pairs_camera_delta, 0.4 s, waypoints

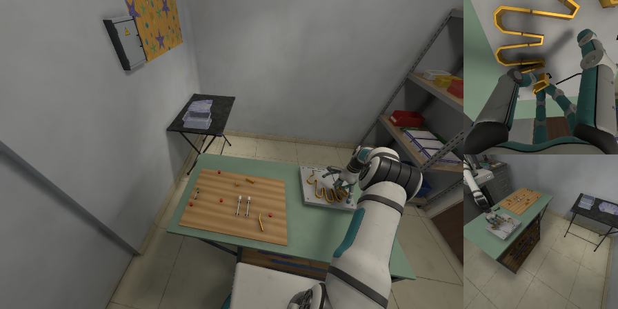R 605 181 949, 0 72 69, 94 -23 24, 14, tips 0 -18 146, 89 -29 145, 7 11 145, -8 12 146, -89 -29 145. Base. Head 11 44. Camera 1714, 0 -72 -70

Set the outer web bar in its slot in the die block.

position x=+20 y=-2 z=+3 rotation rx=+0.4 ry=+3.3 rz=+2.4 grip=-14 thumb thumb_x=+0 thumb_y=+22 thumb_z=-14 index index_x=+0 index_y=+0 index_z=+0 middle middle_x=+0 middle_y=-15 middle_z=-7 ring ring_x=+0 ring_y=-19 ring_z=-9 little little_x=+0 little_y=+0 little_z=-1 | base forward=+0 left=+0 turn_left=+0.0
